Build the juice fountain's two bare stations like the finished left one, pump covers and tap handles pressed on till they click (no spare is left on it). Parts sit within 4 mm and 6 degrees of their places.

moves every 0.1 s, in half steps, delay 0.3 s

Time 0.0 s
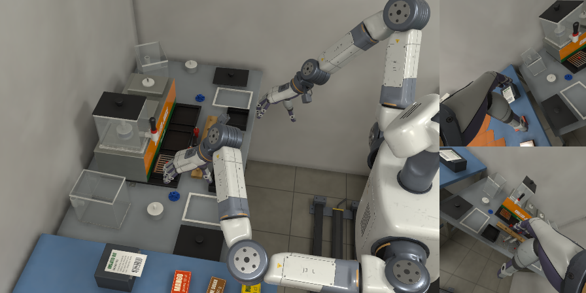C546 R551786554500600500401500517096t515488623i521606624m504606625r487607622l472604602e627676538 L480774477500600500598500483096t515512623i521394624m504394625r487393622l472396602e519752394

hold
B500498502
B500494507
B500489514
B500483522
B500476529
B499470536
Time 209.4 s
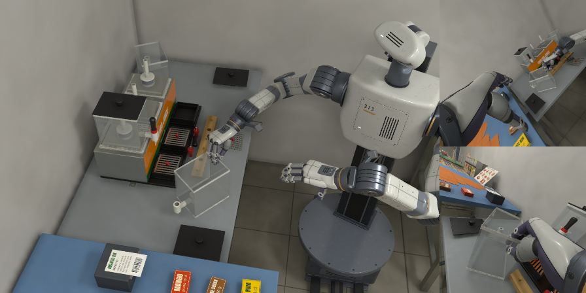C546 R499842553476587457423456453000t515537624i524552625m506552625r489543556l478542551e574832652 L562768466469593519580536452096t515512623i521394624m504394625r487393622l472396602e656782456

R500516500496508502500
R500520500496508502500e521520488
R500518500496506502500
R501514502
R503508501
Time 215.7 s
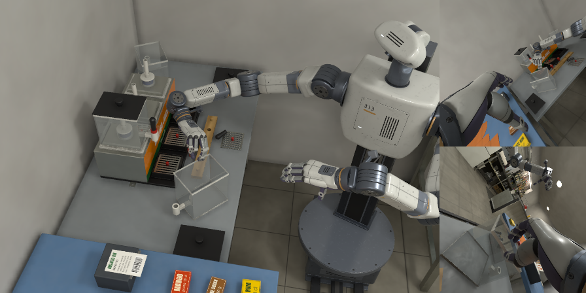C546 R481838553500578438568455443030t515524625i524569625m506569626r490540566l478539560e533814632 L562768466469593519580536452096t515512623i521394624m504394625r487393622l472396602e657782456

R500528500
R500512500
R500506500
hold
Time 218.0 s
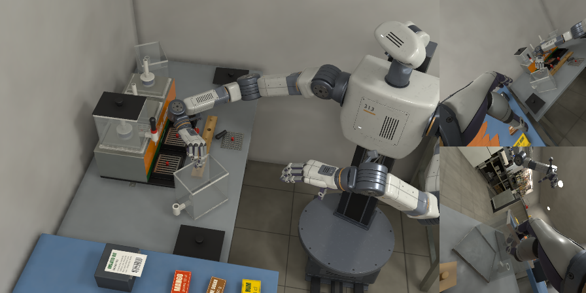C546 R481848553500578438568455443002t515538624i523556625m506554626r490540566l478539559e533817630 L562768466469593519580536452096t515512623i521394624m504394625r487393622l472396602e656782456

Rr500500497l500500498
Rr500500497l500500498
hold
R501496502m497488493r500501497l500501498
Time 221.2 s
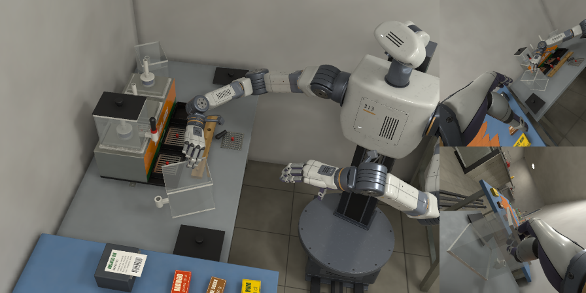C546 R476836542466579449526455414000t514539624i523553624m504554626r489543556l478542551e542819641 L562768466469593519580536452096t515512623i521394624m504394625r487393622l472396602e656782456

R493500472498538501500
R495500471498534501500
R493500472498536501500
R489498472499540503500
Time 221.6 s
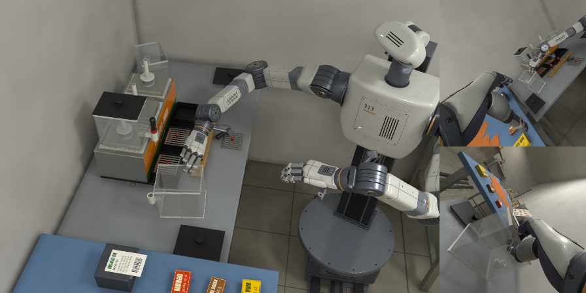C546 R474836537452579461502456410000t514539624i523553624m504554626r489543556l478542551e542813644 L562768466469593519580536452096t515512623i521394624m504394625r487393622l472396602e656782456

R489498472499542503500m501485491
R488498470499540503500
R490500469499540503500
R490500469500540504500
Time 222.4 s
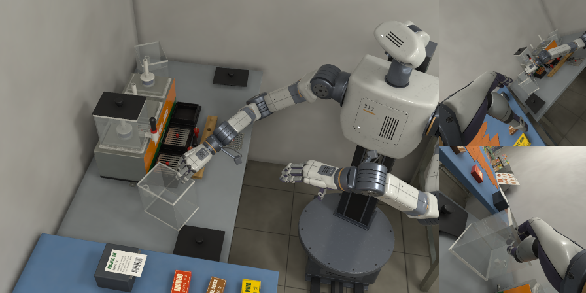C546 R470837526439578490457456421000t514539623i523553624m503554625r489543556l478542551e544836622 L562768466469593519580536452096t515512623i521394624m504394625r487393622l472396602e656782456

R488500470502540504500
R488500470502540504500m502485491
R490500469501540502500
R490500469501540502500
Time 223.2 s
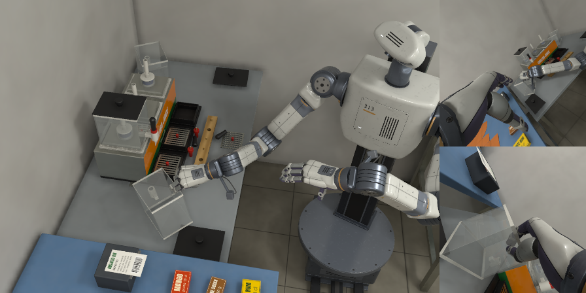C546 R465839515443578525422457455000t515539624i523552624m510555626r489543556l478542551e548846583 L562768466469593519580536452096t515512623i521394624m504394625r487393622l472396602e657782456

R488500470501540502500
R486500471501540502500
R488498475502534504500t505518493m500482489
R492500477502528504500
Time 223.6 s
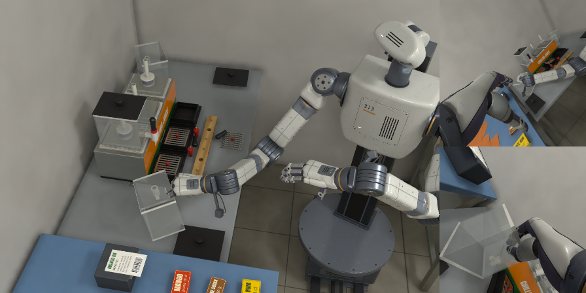C546 R462839510451578539413456478000t514540624i523553624m507556627r489543556l478542551e549842565 L562768466469593519580536452096t515512623i521394624m504394625r487393622l472396602e657782456

R496508486501520502500
R498518492501512502500
R498520496
R499512498
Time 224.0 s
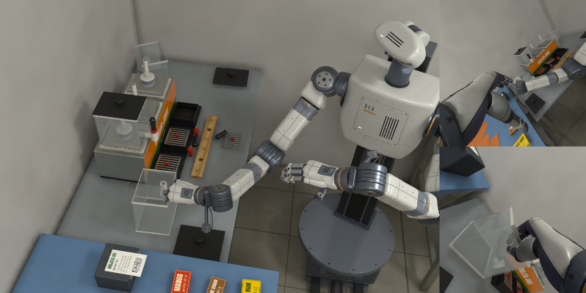C546 R460840505461577550410456498000t514539624i523553624m504553625r489543556l478542551e548833550 L562768466469593519580536452096t515512623i521394624m504394625r487393622l472396602e657782456

hold
R502500499503500501500
hold
hold
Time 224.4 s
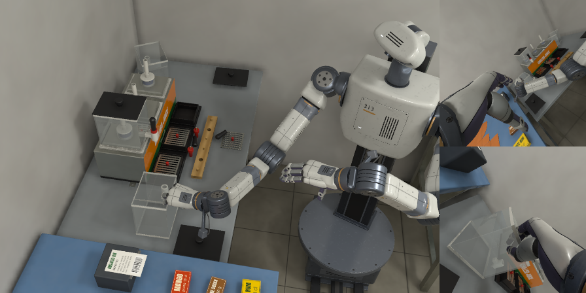C546 R460843505462577552411455501000t514539624i523553624m504553625r489543556l478542551e548831547 L562768466469593519580536452096t515512623i521394624m504394625r487393622l472396602e657782456

hold
R499506503507500501500
R499514503513502498500
R499520503513502498500
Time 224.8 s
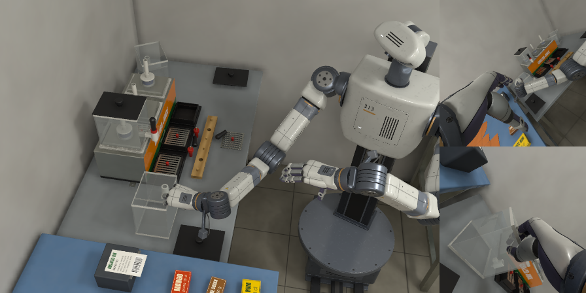C546 R460843505462577552410455501000t514539624i523553624m504553625r489543556l478542551e548830547 L562768466469593519580536452096t515512623i521394624m504394625r487393622l472396602e657782456

R500518500508502498500
R500514500
R500506500
R501502502501500502500
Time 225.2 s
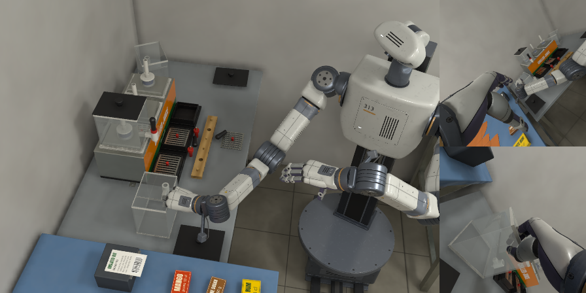C546 R460846505464574557410457499000t514539624i523553624m504553625r489543556l478542551e547830546 L562768466469593519580536452096t515512623i521394624m504394625r487393622l472396602e657782456

hold
hold
hold
hold
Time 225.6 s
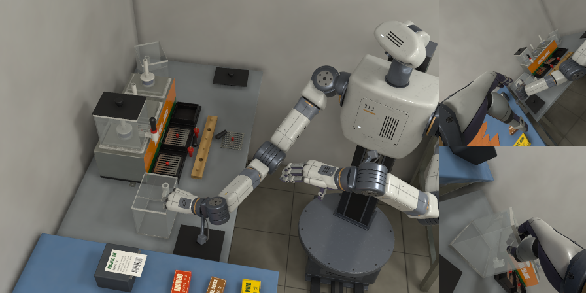C546 R460848505464573558410457499000t514539624i523553624m504553625r489543556l478542551e548829546 L562768466469593519580536452096t515512623i521394624m504394625r487393622l472396602e657782456

Rt501509497i500498499m501491495
R500496500t500499500i500499500m500499500
R500476500t500498500i500502500m500502500
R500452500t500496500i500504500m499504500
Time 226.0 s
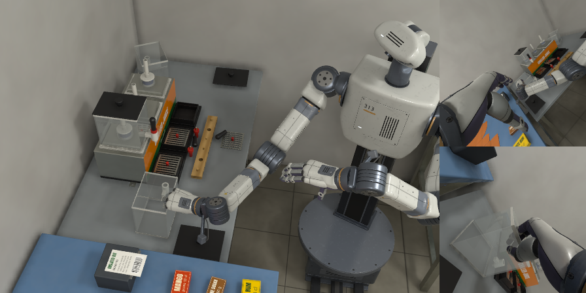C546 R460848506464573558410457499000t514540624i523553624m504553625r489543556l478542551e548829546 L562768466469593519580536452096t515512623i521394624m504394625r487393622l472396602e657782456

R501440502500498500500t500491500i500511500m499512499r500499502l500499501
R504450503500494500500t501486500i501513501m501515500r501496503l501497503
R505470506497490499500t501489500i501511501m502511500r500499505l501498506
R509486509496484497500t501494500r500499504l501499504
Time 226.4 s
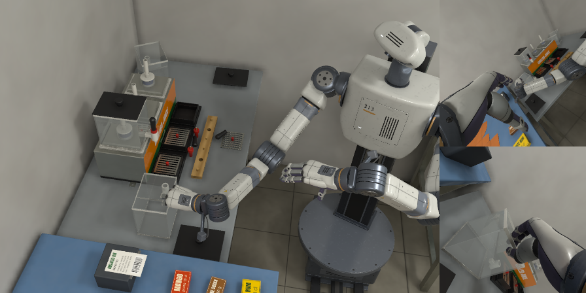C546 R459842506464573558410456499006t514535624i523556624m504556626r489543556l478542551e547829546 L562768466469593519580536452096t515512623i521394624m504394625r487393622l472396602e657782456

R514492516496476495500t500499500r500500507l500500503
R520494519494468496500i500501500l500500502
R522494523492462497500e506550574
R522494523493460494500l500500502e505544577
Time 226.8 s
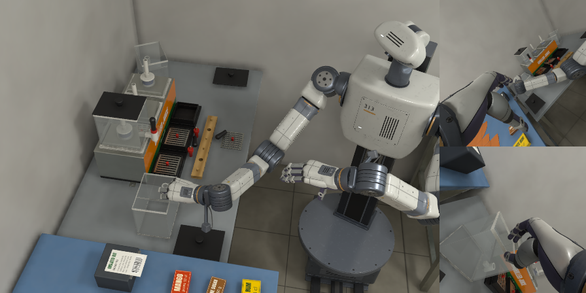C546 R461836507460575553410458492030t515524624i524568625m506569626r490541561l478540556e547831549 L562768466469593519580536452096t515512623i521394624m504394625r487393622l472396602e657782456

R522494523493460494500e504536573
R521494521493462494500e505532571
R519496522491462495500l501500501
R514494524491462495500
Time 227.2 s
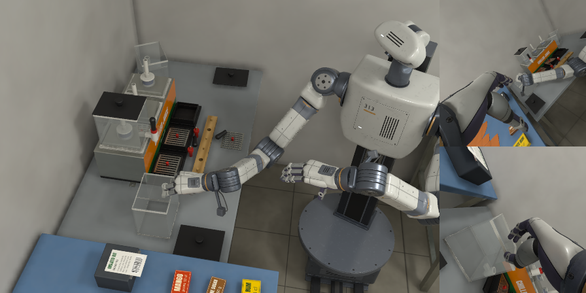C546 R465835510450578538413459471030t515524624i524569625m506569626r490540566l478540558e548841562 L562768466469593519580536452096t515512623i521394624m504394625r487393622l472396602e657782456

R510494526493460494500
R506494526493460494500l500499501
R501496526493462494500
R497496526492462493500
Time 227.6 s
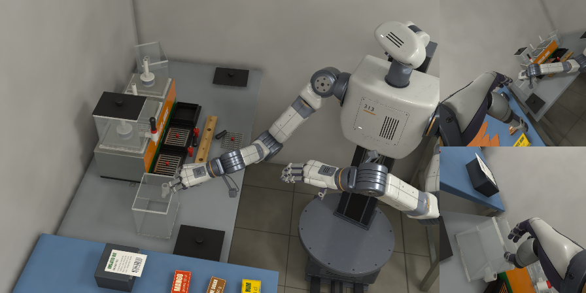C546 R468834514445581520423460451030t515524624i524569625m506569626r490540566l479540559e549846577 L562768466469593519580536452096t515512623i521394624m504394625r487393622l472396602e656782456

R493496528492462493500
R489494527490460494500
R487496528491460495500
R482496528491460495500
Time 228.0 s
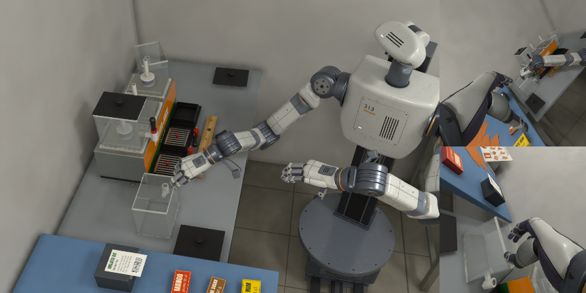C546 R468833519445584501437460434030t515524624i524569625m506569626r490540566l478539560e547846591 L562768466469593519580536452096t515512623i521394624m504394625r487393622l472396602e656782456

R478496528492460493500
R472494531492460493500
R472494531490460494500
R470494530490460494500
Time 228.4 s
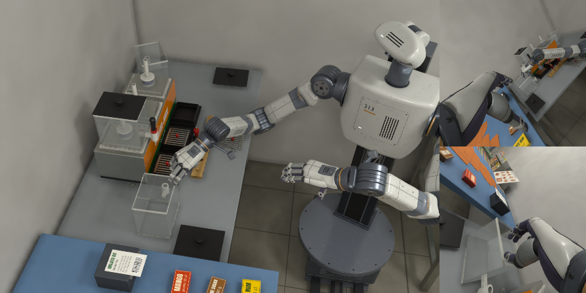C546 R465832524450585482455458421030t515524624i524569625m506569626r490540566l478539560e544842607 L562768466469593519580536452096t515512623i521394624m504394625r487393622l472396602e656782456

R472494529490462494500
R471494527493464494500
R475496523494468496500
R482498517494474496500
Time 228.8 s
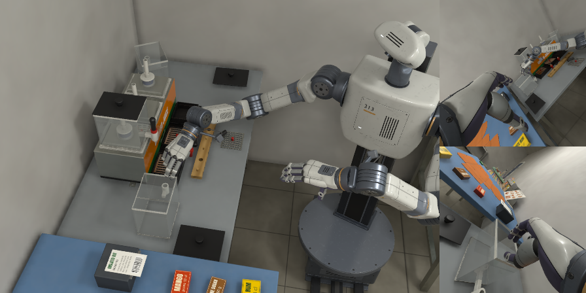C546 R460831529461585466476455414030t515524624i524569625m506569626r490540566l478539560e538832618 L562768466469593519580536452096t515512623i521394624m504394625r487393622l472396602e656782456

R488510512495482498500
R494520507497490499500
R497520504
R498512501500498500500
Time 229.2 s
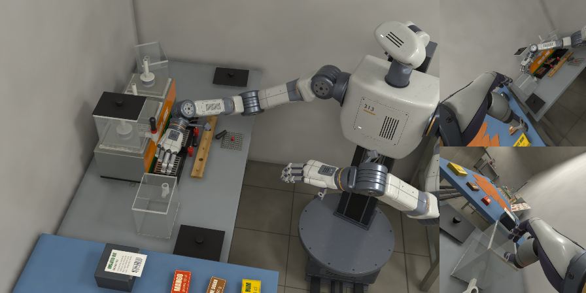C546 R456831533471585455492451413030t515524624i524569625m506569626r490540566l478539560e534827617 L562768466469593519580536452096t515512623i521394624m504394625r487393622l472396602e656782456

hold
hold
hold
hold
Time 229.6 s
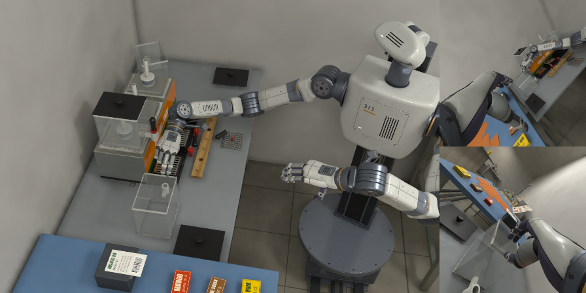C546 R455834534473584453495450413030t515524624i524569625m506569626r490540566l478539560e534828616 L562768466469593519580536452096t515512623i521394624m504394625r487393622l472396602e656782456

hold
R498516501502498499500
R495530503502496499500
R495542503
R498544501
R500546500
R500540500
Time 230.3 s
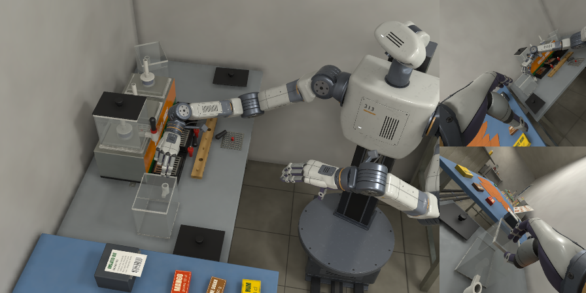C546 R455837534474585454496451413030t515524624i524569625m506569626r490540566l478539560e534828615 L562768466469593519580536452096t515512623i521394624m504394625r487393622l472396602e656782456

R500528500
R500514500
R500506500
hold
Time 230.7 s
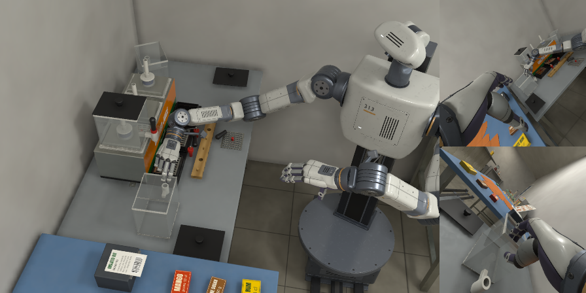C546 R454845534474585453496451413030t515524624i524569625m506569626r490540566l478539560e536831613 L562768466469593519580536452096t515512623i521394624m504394625r487393622l472396602e656782456

hold
hold
hold
Rt500504500i500495500m501495500
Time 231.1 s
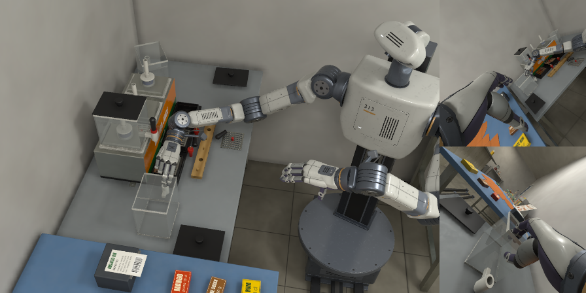C546 R454847534474585453496451413030t515524624i524569625m506569626r490540566l478539560e536832613 L562768466469593519580536452096t515512623i521394624m504394625r487393622l472396602e656782456

hold
Rt500504500m500495500
Rt500504500i500495500m500494500
Ri500495500m500494500
Rt500503500i500495500m500494500
Rt500503500i500495500m500494500
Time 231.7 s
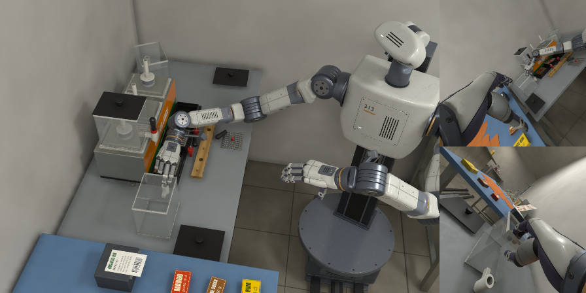C546 R454847534474585453496451413021t515528624i524564625m506564626r490540566l478539560e536832613 L562768466469593519580536452096t515512623i521394624m504394625r487393622l472396602e656782456

Rt500504500i500495500m500494500
Rt500504500i500495500m500494499
Rt500504500i500500499m500495499
Rt500504501i500501500
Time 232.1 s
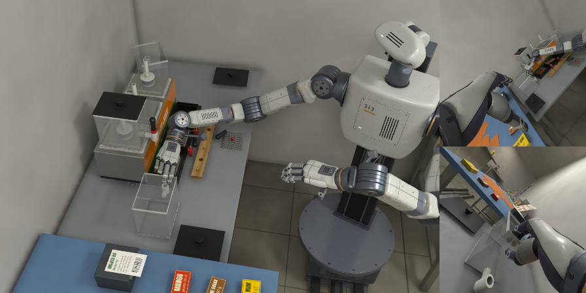C546 R454847534474585453496451413011t515532624i524558626m506557626r490540566l478539560e536832613 L562768466469593519580536452096t515512623i521394624m504394625r487393622l472396602e656782456

Rt500501500i499500500m500499500
Rt501507498i499495499m499496498r500500499l501500499
Rt501514494i498490497m499492495r500500497l501500497
Rt502520492i498489496m499489494
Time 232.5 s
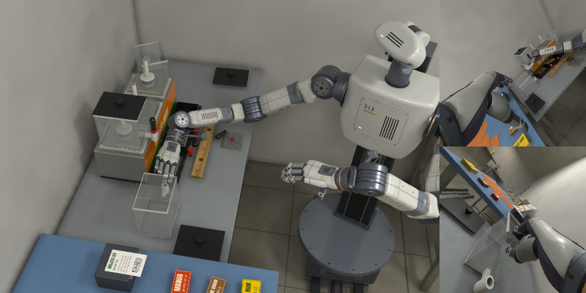C546 R454847534474585453496451413005t515535625i524557625m507553626r490540566l478539560e536832613 L562768466469593519580536452096t515512623i521394624m504394625r487393622l472396602e656782456

Ri499492497r500500497
Ri499492497m499489494r500500497l501501497
hold
Rr500500497
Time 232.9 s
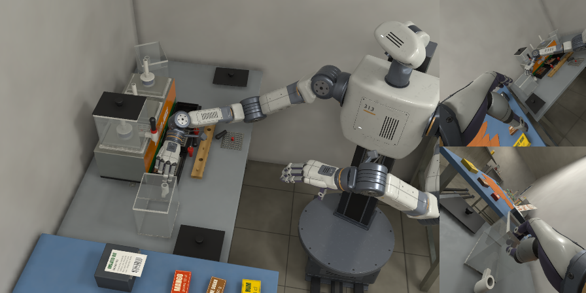C546 R454847534474585454496451413000t515537624i523553624m507552625r490540563l479539557e536832613 L562768466469593519580536452096t515512623i521394624m504394625r487393622l472396602e656782456

Rr500500497l500500498
hold
R500498500t502519492i498494498r500501497l500500498
R500488500
